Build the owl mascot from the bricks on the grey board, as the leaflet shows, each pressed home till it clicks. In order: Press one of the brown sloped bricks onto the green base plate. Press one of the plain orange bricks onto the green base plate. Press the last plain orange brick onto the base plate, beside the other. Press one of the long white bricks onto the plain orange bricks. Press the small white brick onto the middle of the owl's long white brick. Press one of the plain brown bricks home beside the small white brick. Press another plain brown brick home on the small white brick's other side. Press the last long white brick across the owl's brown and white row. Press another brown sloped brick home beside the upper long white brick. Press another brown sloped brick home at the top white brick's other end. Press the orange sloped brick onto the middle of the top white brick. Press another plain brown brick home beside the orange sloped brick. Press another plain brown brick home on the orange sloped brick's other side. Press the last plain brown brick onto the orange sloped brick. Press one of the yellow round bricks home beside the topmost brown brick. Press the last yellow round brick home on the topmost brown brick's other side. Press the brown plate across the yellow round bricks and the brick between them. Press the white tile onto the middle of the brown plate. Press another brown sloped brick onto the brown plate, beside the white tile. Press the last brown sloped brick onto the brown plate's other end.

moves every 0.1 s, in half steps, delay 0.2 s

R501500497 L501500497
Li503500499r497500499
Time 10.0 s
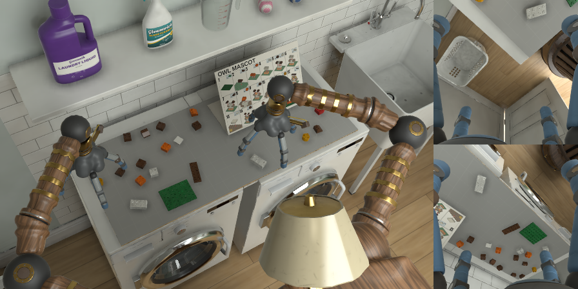C556 R554835485500600500411500453195t500390679i609500679m500609679r391500679e653779455 L405840446500600500589500546195t500610679i610500679m500390679r390500679e389784344

Li513500495r487500495
Li523500489r477500489
Li529500483r471500483
Li523500484r477500484
Li514500489r486500489
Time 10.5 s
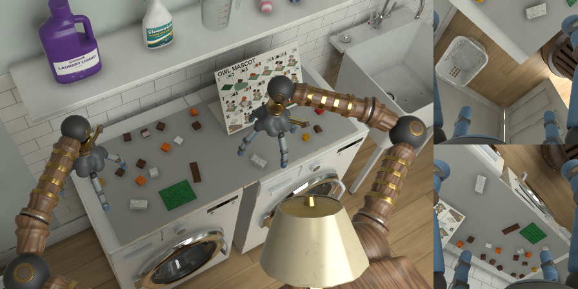C556 R554835485500600500411500454195t500390679i609500679m500609679r391500679e653779455 L405840446500600500589500546195t500610679i631500669m500390679r369500669e389784344

Li507500494r493500494
hold
hold
Ri503500499r497500499
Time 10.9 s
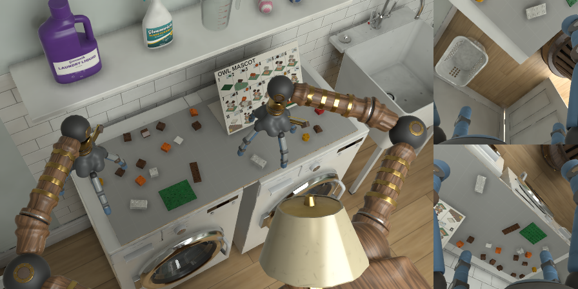C556 R554835485500600500411500454195t500390679i609500679m500609679r391500679e653779455 L405840446500600500589500546195t500610679i646500658m500390679r354500658e389784344

Ri513500494r487500494
Ri523500489r477500489
Ri526500486r474500486
Ri522500486r478500486
Ri515500488r485500488
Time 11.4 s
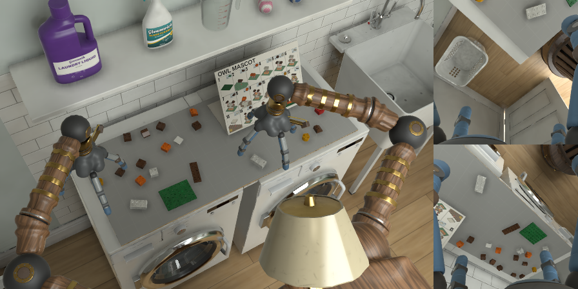C556 R554835485500600500411500453195t500390679i630500670m500609679r370500670e653779455 L405840446500600500589500546195t500610679i646500658m500390679r354500658e389784344

Ri509500492r491500492
hold
Rt500501500 Lt500499500
Rt500506500m500494500 L507498508506506506500t500494500m500506500
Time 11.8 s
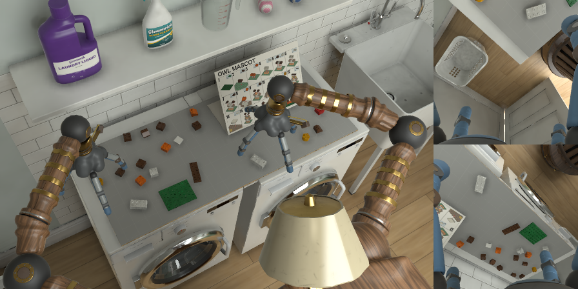C556 R554835485500600500411500453195t500390679i645500658m500609679r355500658e653779455 L405840446500600500589500546195t500610679i646500658m500390679r354500658e389784344

Rt500511500m500489500 L516492522517514513500t500488500m500512500
Rt500511500m500489500 L522488533526522521500t500489500m500512500
Rt500509500m500489500 L525486536533528523500t500491500m500511500
Rt500506500m500489500 L523486532530526520500t500494500m500511500e493498479
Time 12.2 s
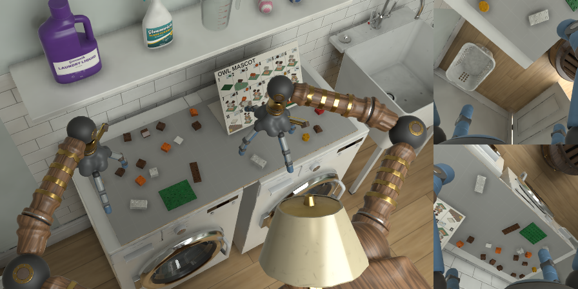C556 R554835485500600500411500453179t500401679i645500658m500599679r355500658e653779455 L407839451492599511592504538178t500599679i646500658m500401679r354500658e389783342

Rt500505500m500489500 L517488526523518513500t500495500m500511500e496500487
R499502498t500505500m500489500 L510494516515510508500t500495500m500511500e498502494
Rt500507500m500489500 L504500505t500493500m500511500
Rt500508500m500489500 Lt500492500m500511500
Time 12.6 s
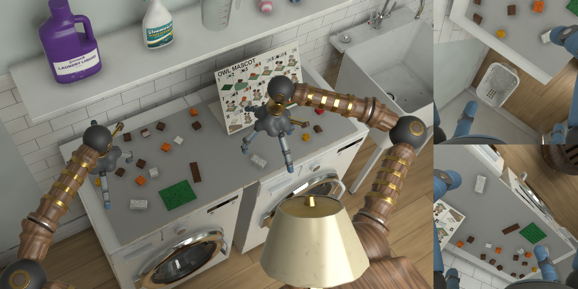C556 R554835485500600500411500454158t500408679i645500658m500587679r355500658e653779455 L411836458484594530596509525158t500591679i646500658m500414679r354500658e388783339

Rt500508500m500489500 L501500497t500492500m500511500
Rt500508500m500489500 Lt500492500m500511500
Rt500508500m500489500 Lt500492500m500512500
Rt500508500m500488500 Lt500492500m500512500
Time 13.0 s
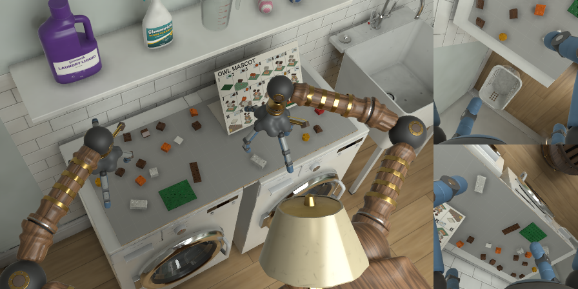C556 R554835485500600500411500453136t500418679i645500658m500573679r355500658e653779455 L411836458484594530596508525135t500582679i646500658m500427679r354500658e388783339

R503502495t500508500m500488500 L501502496t500492500m500512500
Rt500508500m500488500 Lt500492500m500512500
Rt500510500m500487500 L501502496t500490500m500512500
Rt500511500m500487500 Lt500489500m500513500
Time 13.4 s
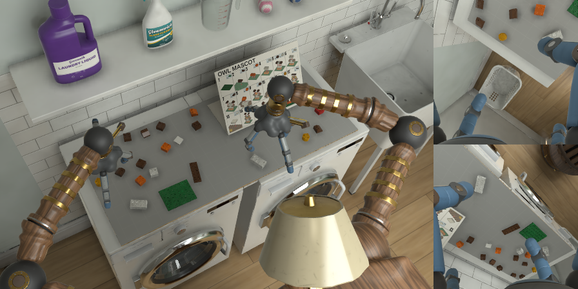C556 R555835484500600500411500453112t500428679i645500658m500560679r355500658e654779455 L411836458484594530596508525111t500572679i646500658m500441679r354500658e388783339

R499500498t500512500m500487500 Lt500488500m500513500
Rt500512500m500487500 Lt500488500m500513500
Rt500513500m500487500 L501500497t500487500m500513500
Rt500513499m500487499 Lt500487500m500512500e497526509
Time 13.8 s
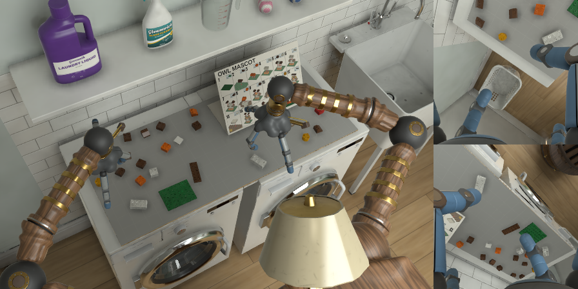C556 R554835484500600500411500453082t500442679i645500658m500545679r355500658e654779455 L411836458484594530596508525082t500557679i646500658m500456679r354500658e388783339

Rt500513499m500493499 Lt500487500m500506500e494554515
Rt500513500m500495500 Lt500487499m500505499e496566518
Rt500512500m500498500 Lt500487499e499566522
Rt500502500m500497499 Lt500496498i499500501m500510497r501500501e501568523
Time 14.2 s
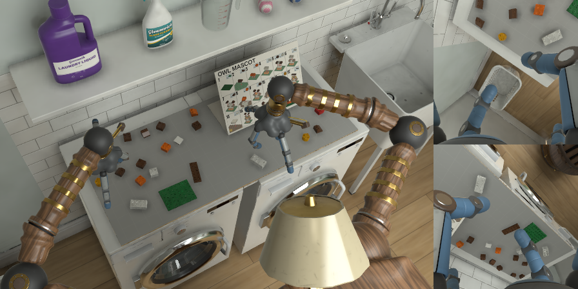C556 R554835484500600500411500454055t500459679i645500658m500534679r355500658e654779455 L411836458484594531596508525055t500541679i646500658m500466679r354500658e387792341

Rt500507497i498500503m500487495r502500503e496498501 Lt500499500i501500500m500501500r499500500e504566526
Rt500504500i501500500m500499500r499500500e498498501 Lt500499500e509562527
Rt500506499i498500502m500494498r502500502 Lt500492498i497500503m500507496r503500503e512562530
Rt500509497i493500505m500489495r507500505 Lt500500501i499500500m500498501r501500500e514560529
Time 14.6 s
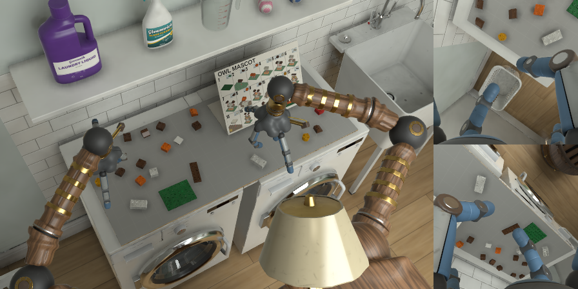C556 R554835484500600500411500454039t500467677i645500658m500526676r355500658e654779455 L411836458484594531597508525046t500535678i647500657m500470678r353500657e388807345

Rt500499500i501500499m500504501r499500499 Lt500501500m500499500e516558528
Rt500498502m500508503 Lt500497499i500500499m500505498r500500499e518556530
Ri505500496r495500496 Lt500500501i504500496m500497501r496500496e521554531
Lt500499500i505500496m500501500r495500496e523552532
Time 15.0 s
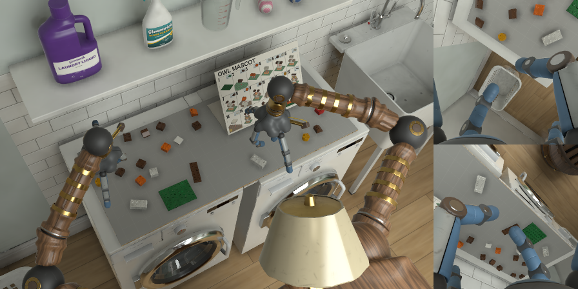C556 R554835484500600500411500453037t500470677i644500659m500527677r356500659e654779455 L411836458485594531597508525042t500533678i641500662m500471677r359500662e391820350

Lt500497498i503500498m500505498r498500498e525550532
Lt500500501i503500497m500497501r497500497
Li504500496r495500496
Lt500502502r497500497
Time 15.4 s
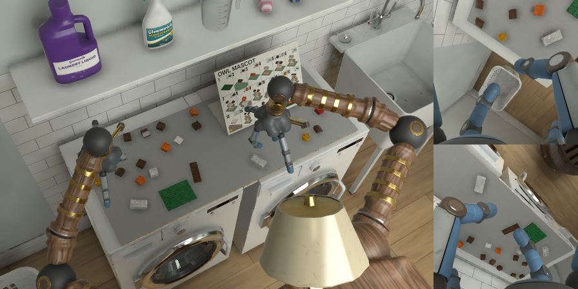C556 R554835484500600500411500453043t500468679i646500658m500532679r354500658e654779455 L411836458485594531597508525035t500530677i642500661m500475676r360500663e395830355

hold
Li501500499r495500496
Lr492500493
R506506487 L492510490500506500500e493500485
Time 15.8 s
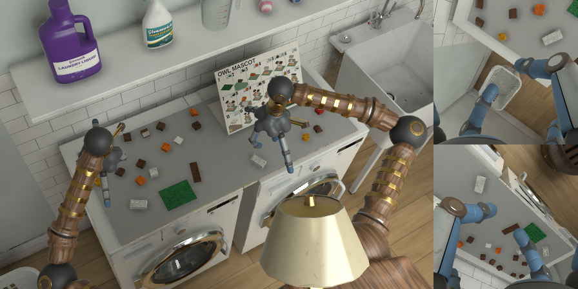C556 R555835484500600500411500453043t500468679i646500658m500532679r354500658e654779455 L411836458484594530596508525043t500532679i646500657m500469678r361500664e395830356

R519518468 L480526477500520500500r496500496e475494451
R530528452 L465544465501540497500e457482411
R535532442 L452558453503560497500e451474379
R533530447 L447564450503572495500e457462377
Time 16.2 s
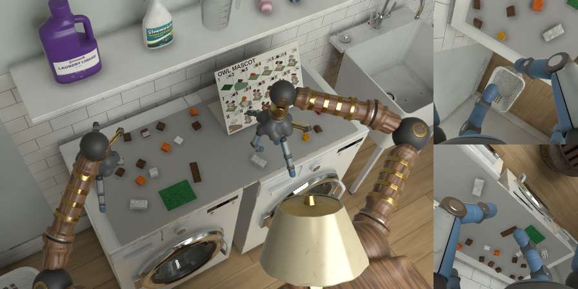C556 R558839479500600500411500454043t500468679i646500658m500532679r354500658e658781453 L407841454489594532599509510043t500532679i646500657m500469678r354500658e390828345

R525522460 L451560453500574494500e473474406
R517516475 L455554460500572494500e489506442
R509510489 L459550465500572494500e499528466
L461548467501572496500e503526489
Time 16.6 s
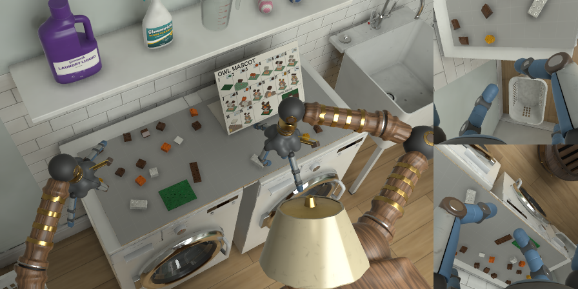C556 R564843470500600501411500454043t500468679i646500658m500532679r354500658e665783448 L398854445509594533590506457043t500532679i646500657m500469678r354500657e383824324

L461548467501572496500e504520499
L463548466499572496500e504512513
L464548468497574499500e504500526
L462550468497576499500e506494536
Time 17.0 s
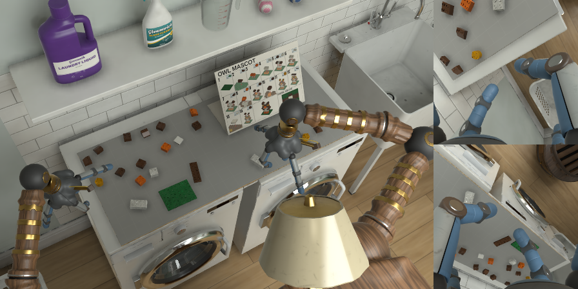C556 R564844470500600500411500454043t500468679i646500658m500532679r354500658e665783448 L389864438529593523554504416043t500532679i646500657m500469678r354500657e384830323

L459552465497576499500e506490542
L458556463496576501500e508492544
L458558461496574501500e508488544
L459556461496568501500e504472537
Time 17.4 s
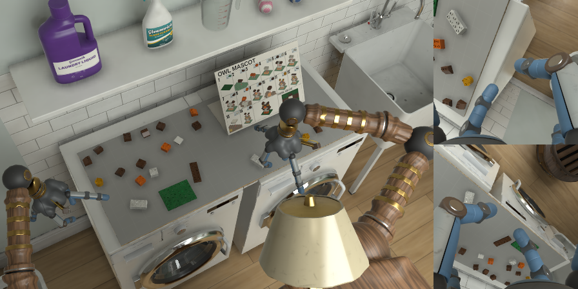C556 R564844470500600500411500454043t500468679i646500658m500532679r354500658e665783448 L381876430538593502499503400043t500532679i646500657m500469678r354500657e385829330

L459554461497558503500e499460528
L466544469497542503500e500464519
L477530476497526503500e501480515
L489516487499512503500e501492508
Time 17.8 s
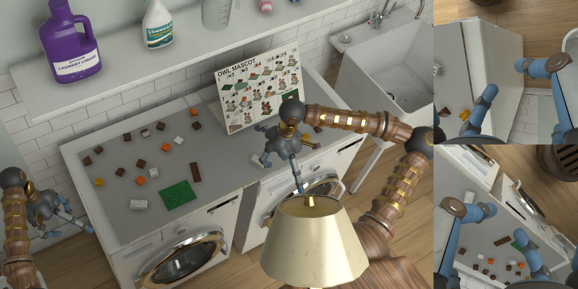C556 R564844470500600500411500453043t500468679i646500658m500532679r354500658e665783448 L372888422535592484457501410043t500532679i646500657m500469678r354500657e386823336

L498506494
hold
hold
hold
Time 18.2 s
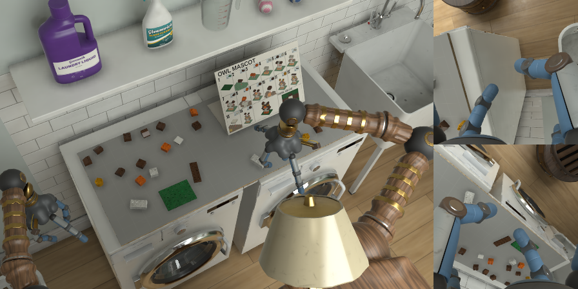C556 R564844470500600500411500454043t500468679i646500658m500532679r354500658e665783448 L370889420534592482452500412043t500532679i646500657m500469678r354500657e386822336

hold
B501498499
B504492496
L502500499 B509482492
B514472488
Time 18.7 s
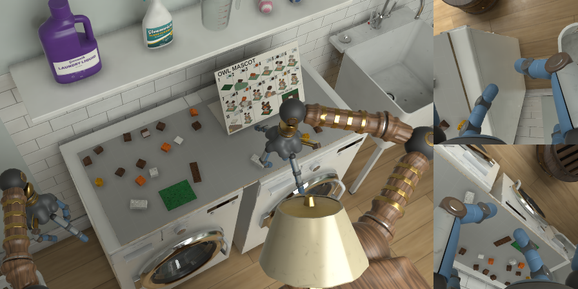C556 R565844470500600500411500454043t500468679i646500658m500532679r354500658e667783449 L371890422534592482452501412043t500532679i646500657m500469678r354500657e387822338

B518463484
B522456480
B525449477
B526445475
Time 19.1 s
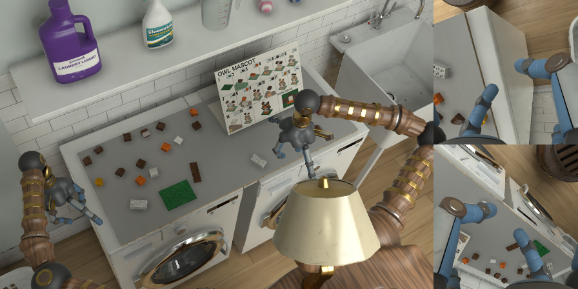C556 R583844484500600500409500458043t500468679i646500658m500532679r354500658e683783457 L387890444533592480448500415043t500532679i646500657m500469678r354500657e398822360

B527442474
B528441473
B529441473
B527443474
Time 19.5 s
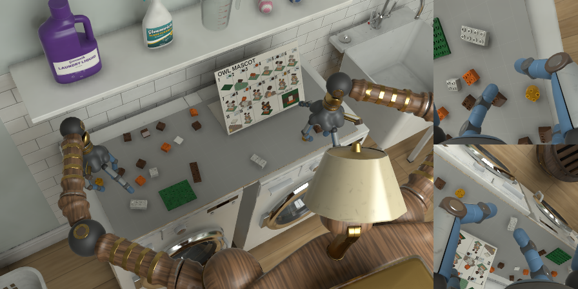C556 R613844503500600500406500465043t500468679i646500658m500532679r354500658e711783469 L415890479531592478441500419043t500532679i646500657m500469678r354500657e419822394

B525447476
B523453478
B520460481
B515469485
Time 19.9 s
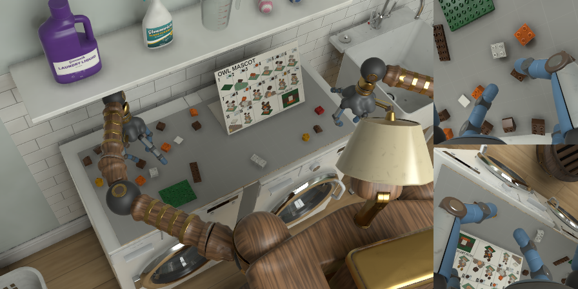C556 R643844519500600500404500472043t500468679i646500658m500532679r354500658e738783477 L443889510529592475435500424043t500532679i646500657m500469678r354500657e440822424

B511478490
B506488494
hold
hold
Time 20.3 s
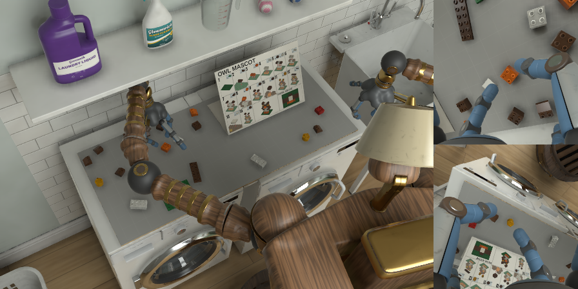C556 R656844525500600500403500476043t500468679i646500658m500532679r354500658e750783480 L457889523528593474433500426043t500532679i646500657m500469678r354500657e451822437

hold
hold
hold
hold
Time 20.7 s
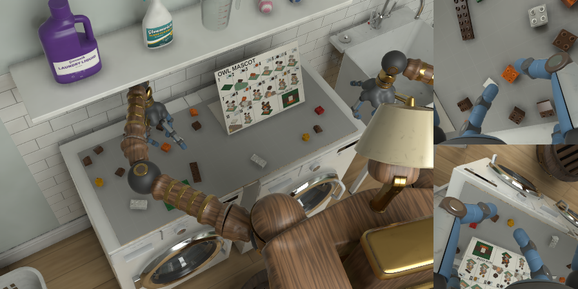C556 R656844525500600500403500476043t500468679i646500658m500532679r354500658e750783480 L456889522528592475433500426043t500532679i646500657m500469678r354500657e451822437

hold
hold
L488500502
L477500506501500502500
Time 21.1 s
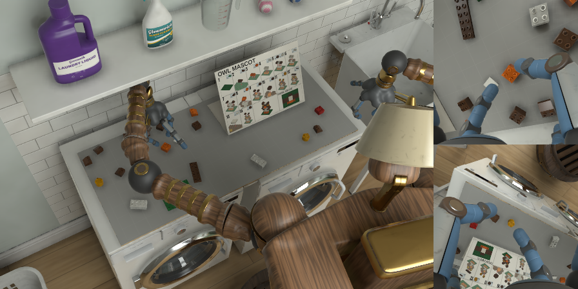C556 R656844525500600500403500476043t500468679i646500658m500532679r354500658e750783480 L456889522528592474433500426043t500532679i646500657m500469678r354500657e451822437

L482500504
hold
hold
hold
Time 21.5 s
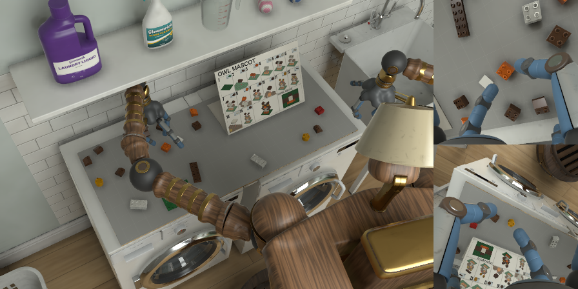C556 R656844525500600500403500476043t500468679i646500658m500532679r354500658e750783480 L453889523528593475433500426043t500532679i646500657m500469678r354500657e452822438

hold
L502500499
L503500501
hold
hold
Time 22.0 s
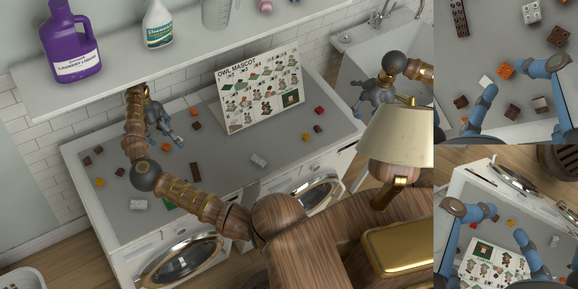C556 R656844525500600500403500476043t500468679i646500658m500532679r354500658e750783480 L453889524528593475433500426043t500532679i646500657m500469678r354500657e452821439

hold
L508512510
L515526520
L514536516
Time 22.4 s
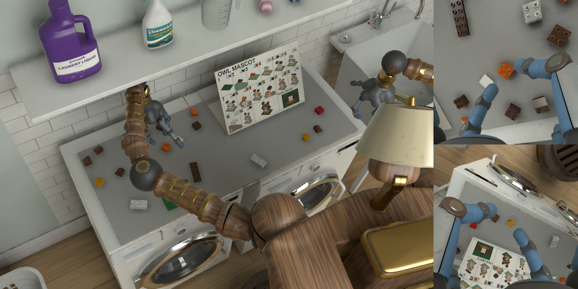C556 R656844525500600500403500476043t500468679i646500658m500532679r354500658e750783480 L453890525528593475433500426043t500532679i646500657m500469678r354500657e453822440

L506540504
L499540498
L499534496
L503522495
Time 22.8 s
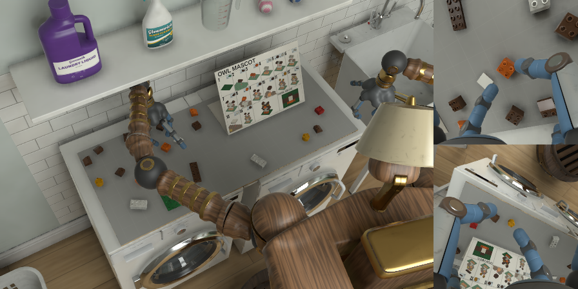C556 R656844525500600500403500476043t500468679i646500658m500532679r354500658e750783480 L455898527528593474433500426043t500532679i646500657m500469678r354500657e455826443

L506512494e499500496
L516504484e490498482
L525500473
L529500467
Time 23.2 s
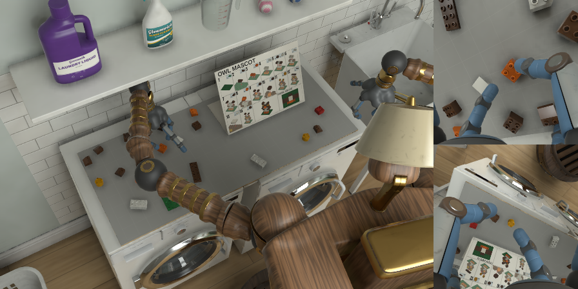C556 R656844525500600500403500476043t500468679i646500658m500532679r354500658e750783480 L456901526527593475433500426043t500532679i646500657m500469678r354500657e454827441

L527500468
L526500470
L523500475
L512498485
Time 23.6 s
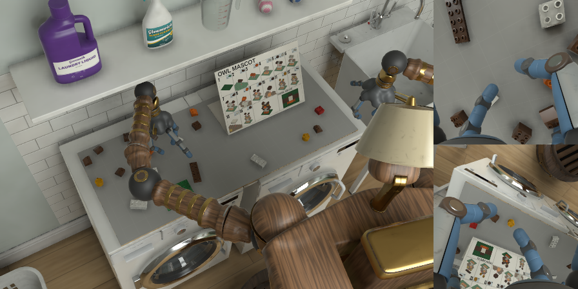C556 R656844525500600500403500476043t500468679i646500658m500532679r354500658e750783480 L462901519527593475433500426043t500532679i646500657m500469678r354500657e450830433

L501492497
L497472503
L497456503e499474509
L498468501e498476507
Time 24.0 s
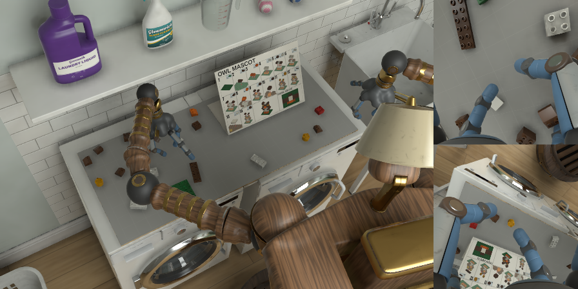C556 R656844525500600500403500476043t500468679i646500658m500532679r354500658e750783480 L463899518527593475433500426043t500532679i646500657m500469678r354500657e449829431

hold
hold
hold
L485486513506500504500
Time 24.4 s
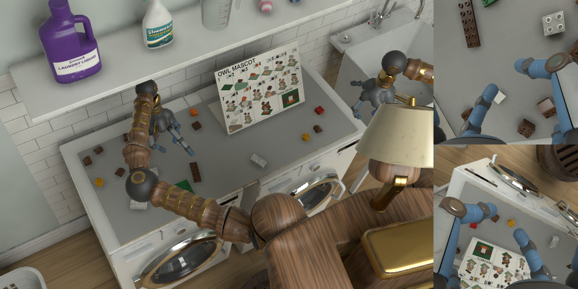C556 R656844525500600500403500476043t500468679i646500658m500532679r354500658e750783480 L463894518527593475433500426043t500532679i646500657m500469678r354500657e449826432

L465474529510500511500
L441480549520500521500
L423500566527500529500e503472514
L424524563527500531500
